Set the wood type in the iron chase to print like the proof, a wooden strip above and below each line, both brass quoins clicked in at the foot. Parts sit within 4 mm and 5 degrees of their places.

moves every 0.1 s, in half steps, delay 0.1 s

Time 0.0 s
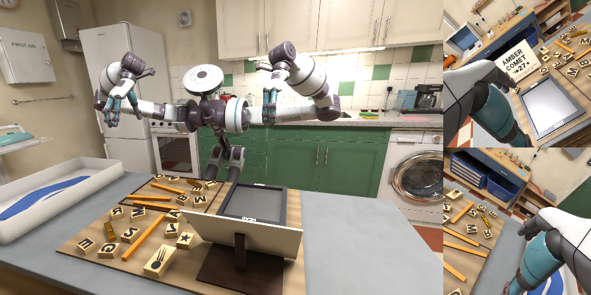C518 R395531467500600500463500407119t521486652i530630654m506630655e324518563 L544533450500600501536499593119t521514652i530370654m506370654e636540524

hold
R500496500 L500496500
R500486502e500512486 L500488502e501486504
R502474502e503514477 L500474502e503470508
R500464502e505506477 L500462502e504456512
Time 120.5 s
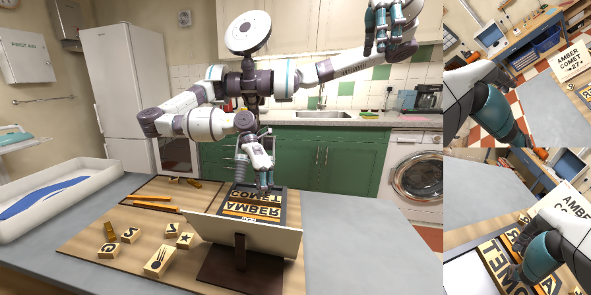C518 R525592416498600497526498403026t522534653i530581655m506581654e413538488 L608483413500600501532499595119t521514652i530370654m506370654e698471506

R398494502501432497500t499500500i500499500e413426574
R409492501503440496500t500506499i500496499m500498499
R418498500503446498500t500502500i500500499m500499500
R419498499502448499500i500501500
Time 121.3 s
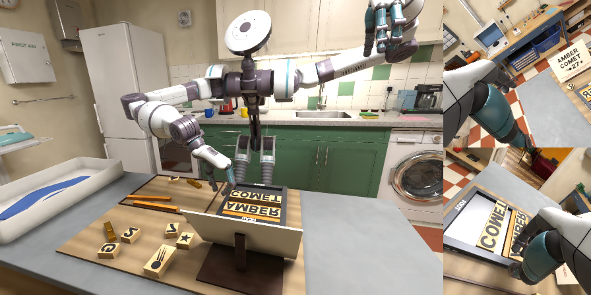C518 R489591417501600497590498457022t521537653i530579654m506579654e389522510 L608483413500600501532499595119t521514652i530370654m506370654e698471506

R405502503503436498500e503516498
R398502502504430500500e511516487
R395502501504428500500e519510476
R394506502503426501500e523502467
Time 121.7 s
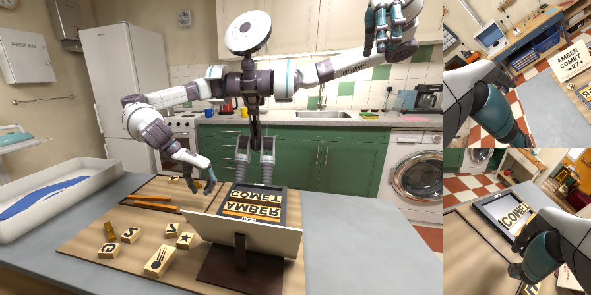C518 R470591418503600499600497501022t521537653i530579654m506579654e389525511 L608483413500600501532499595119t521514652i530370654m506370654e698471506

R393508501503426501500e527496462
R394508502504426503500e530494456
R394508502504426503500e532490455
R396510503504426503500e531488457
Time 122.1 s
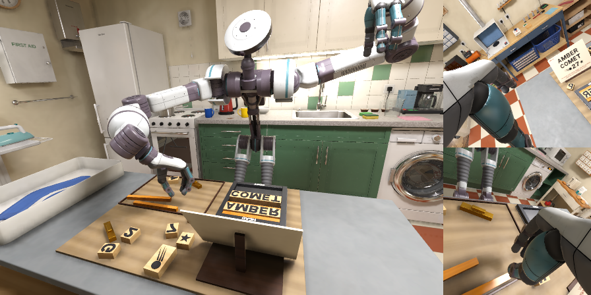C518 R448591419504600501586496551022t522537653i530579654m506579654e393525504 L608483413501600501532499595119t521514652i530370654m506370654e698471506

R411508502504426503500e531484457
R432512501504426503500e532468455
R457518501504438503500e529460461
R472518500503456505500e524460468
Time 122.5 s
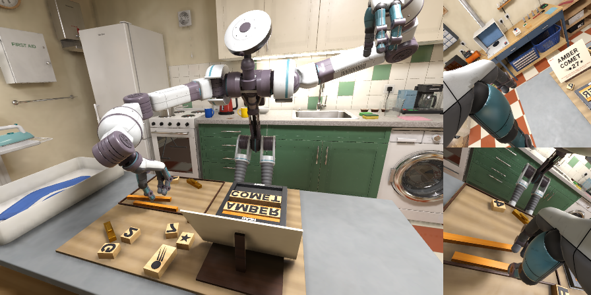C518 R430594419504600504549495587022t522537653i530579654m506579654e399521496 L608483413501600501532499595119t521514652i530370654m506370654e698471506

R485516502502474503500e514478481
hold
hold
hold
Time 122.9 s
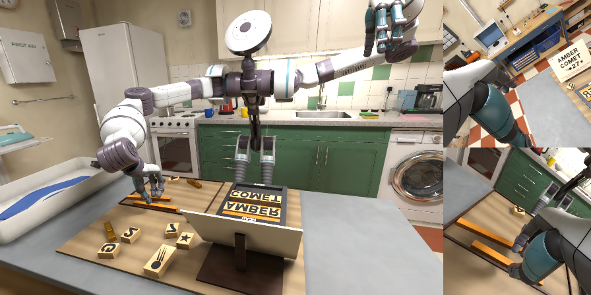C518 R426596420502600506529494595022t522537653i530579654m506579654e402516492 L609483413500600501532499595119t521514652i530370654m506370654e698471506

R500510500499500503500
R502522499
R501534502501500502500
R498538501t500501500i500499500m500498500
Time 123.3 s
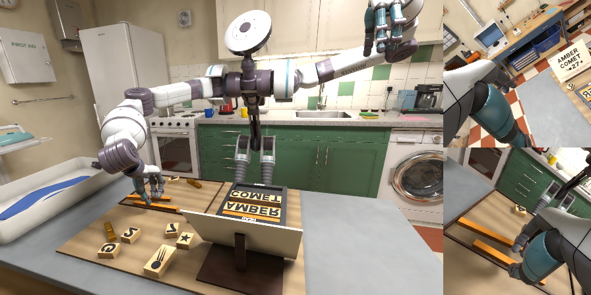C518 R426598419500600505529495596022t522537653i530579654m506579654e402517492 L608483413500600501532499595119t521514652i530370654m506370654e698471506

R498532501t500504500i500496500m500495500
R500518500i500496500m500495500
R500506500t500504500i500495500m500495500
Rt500498500i500495500m500495500
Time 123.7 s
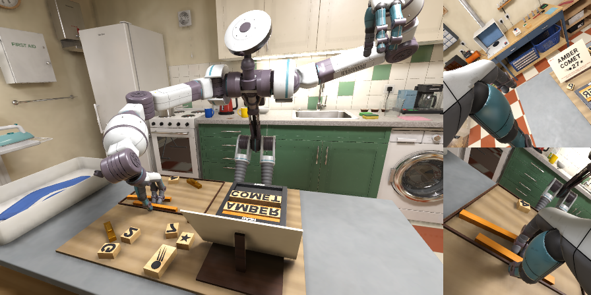C518 R425605420500600506529494595016t522540653i530576655m506575655e403521492 L608483413501600501532499595119t521514652i530370654m506370654e698471506

Rt500501500i499500500m500499500
Rt500506498i500498499m500499499
Rt500508498m500500499
Ri500497499m500498499
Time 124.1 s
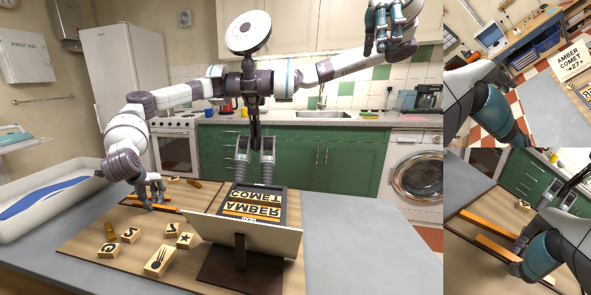C518 R426605420500600506529494595013t522540653i530574654m506573655e403521492 L608483413500600501532499595119t521514652i530370654m506370654e698471506

R500500500
R500492500
R500482500
R502466499i500496499e495476503
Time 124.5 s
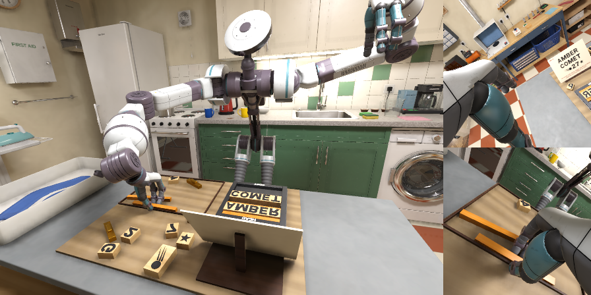C518 R425604420500600506529494595012t521541653i530574654m506573654e403520492 L608483413500600501532499595119t521514652i530370654m506370654e698471506

R503456501e494470501
R510460501t501507499i500495499m500497499
R521476504t501509498i500495498
R543488508
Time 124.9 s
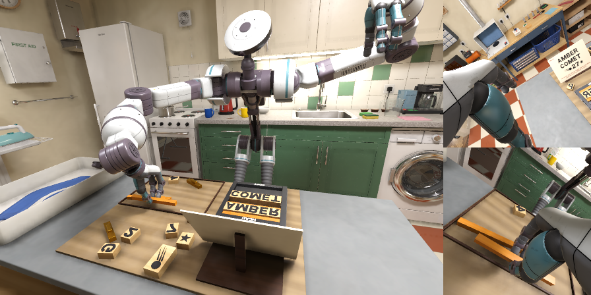C518 R426597420500600506529495595012t521541653i530573654m506573654e402516492 L608483413500600501532499595119t521514652i530370654m506370654e698471506

R563494510t501511497i500493498m500495498
R584494515e506500494
R597496517t501512497i500491498e510498490
R602494518t501513496i499491497m501495498e514500485
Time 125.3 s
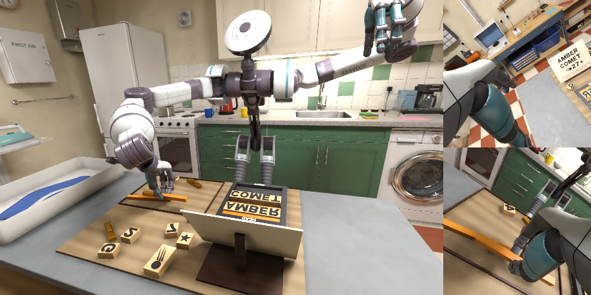C518 R438595422500600506529495596011t522542653i530573654m505573654e402516492 L608483413501600501532499595119t521514652i530370654m506370654e698471506

R602496518e518504483
R602496518501502497500t502515495i499490496m501494497e520504482
R602498518e523506480
R602498518t502516495i500489496m500493497e525508479
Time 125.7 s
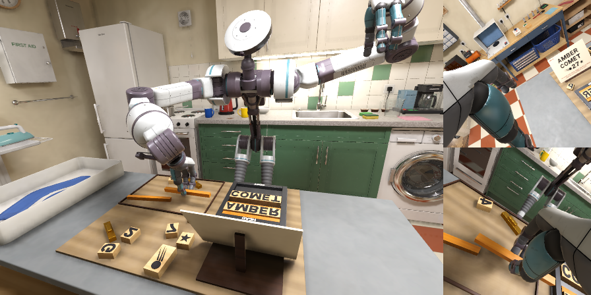C518 R460594425499600506529495595010t522543653i529573654m506573654e406516488 L608483413501600501532499595119t521514652i530370654m506370654e698471506

R605498519e531508473
R602500518e533508472
R603500516e538508470
R602500518e539510471
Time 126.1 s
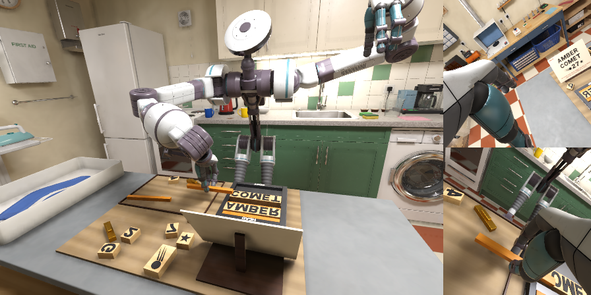C518 R481594429500600506530495595010t522543653i529573654m506572654e412517483 L608483413501600501532499595119t521514652i530370654m506370654e698471506

R602500518e540510473
R602500518e545510470
R602502518e550510467
R599504518499502498500e550510470
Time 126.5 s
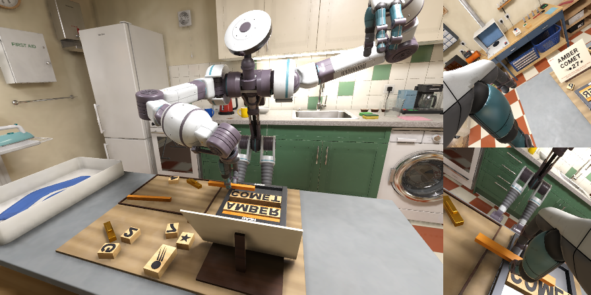C518 R505594433500600506530495595010t522543653i529573654m506572654e424519474 L608483413501600501532499595119t521514652i530370654m506370654e698471506

R595504518e549512473
R580504515e545512477
R561506511e536510482
R538508506
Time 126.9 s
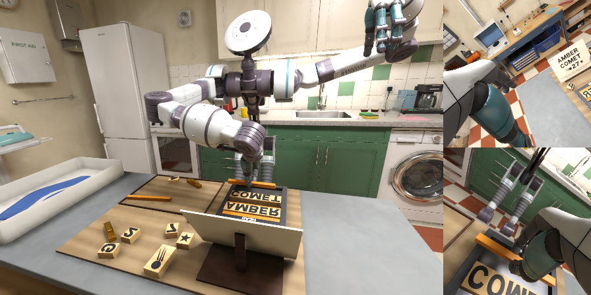C518 R522595436500600505530495595010t522543653i529573654m506572654e432521470 L609483413501600501532499595119t521514652i530370654m506370654e698471506

R521510504
R507506501
hold
R500500500
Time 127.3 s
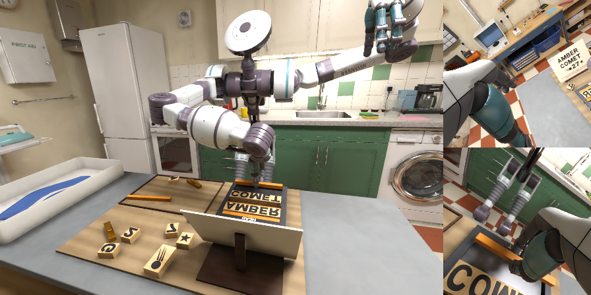C518 R528596437500600505531495595010t522543653i529573654m506572654e435522468 L608483413501600501532499595119t521514652i530370654m506370654e698471506

hold
hold
hold
R499506503487498498500
R500512504476496498500
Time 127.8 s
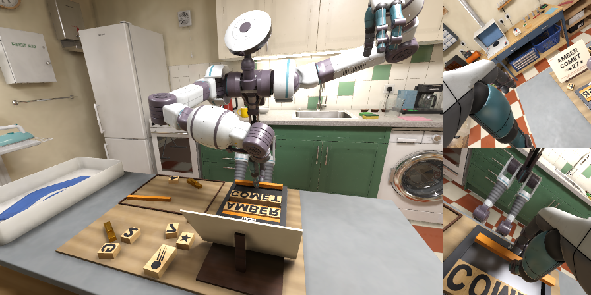C518 R528597437501600502530498595010t522543653i529573654m506572654e434522469 L609483412500600501532499595119t521514652i530370654m506370654e698471506

R500516504480496497500
R498518501491498500500
R496516500
R494508501e497496502
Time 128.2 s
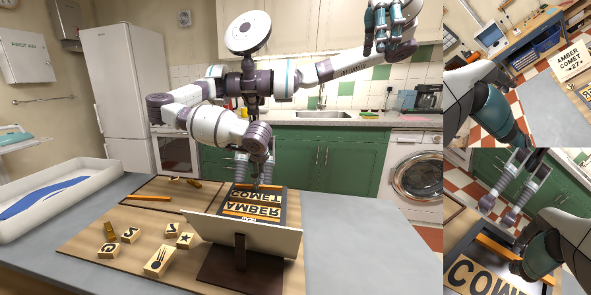C518 R528600437501600493528507596010t522543653i529573654m506572654e432523470 L608483413500600501532499595119t521514652i530370654m506370654e698471506

R497506502501500502500
R498506501502500503500
R501512502503500505500
R502514499
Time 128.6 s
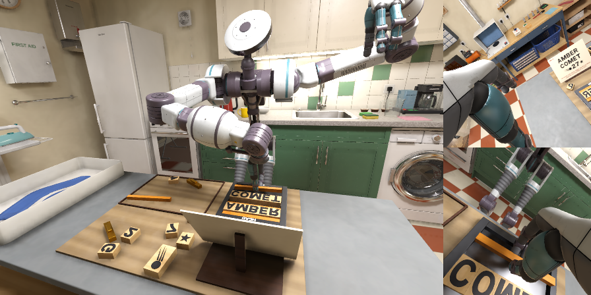C518 R527602438499600494528506596010t521543653i529573654m506573654e433522470 L608483413501600501532499595119t521514652i530370654m506370654e698471506

R502514499502500503500
R501510497
R500506491
R496506484t501512496i500491497m500495498
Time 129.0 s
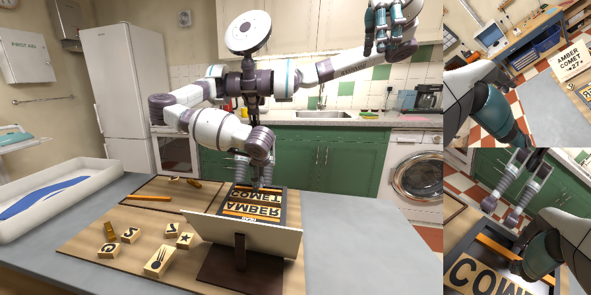C518 R527603437498600495528505596010t522543653i529573654m506572654e435524469 L608483413501600501532499595119t521514652i530370654m506370654e698471506

R495506482t500504499i500497499m500498499
R497504486t500499500i500501500m500501500
R499500494498500501500
Rt500499500i500501500m500501500
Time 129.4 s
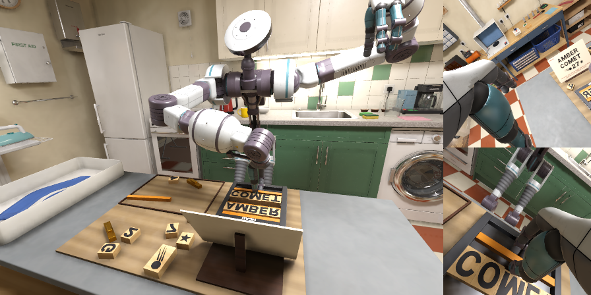C518 R526604434498600495528505596013t522541653i529574655m505574654e435524469 L608483412501600501532499595119t521514652i530370654m506370654e698471506

R500500500m500501500
Rt500497500i500503500m500503500
Rt500493500i500506500m500507500
Rt500491500i500506500m500507500
